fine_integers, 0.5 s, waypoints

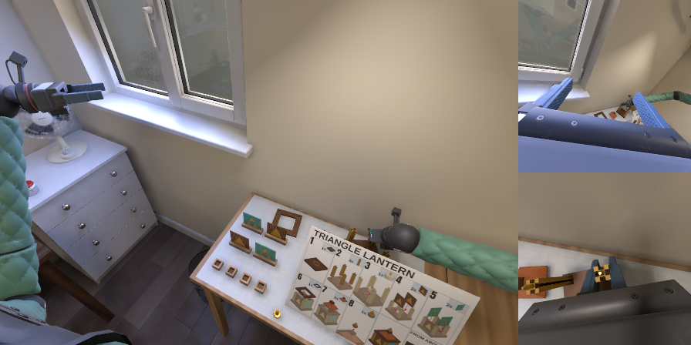R 774 -236 70, 57 13 -81, 23 -97 1, 17. L 584 608 608, 70 -71 -7, -69 -70 19, 110. Base. Camera 141 28 867, 70 23 -67, 31 -95 0
77439,-23603,6997,-29080,-3363,-9483,1750,58447,60780,60850,18371,-5617,15793,11000,0,0,0

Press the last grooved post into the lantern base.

77477,-23588,6472,-28999,-3293,-9367,3750,58507,60785,60809,18372,-5627,15797,11000,46,-23,3
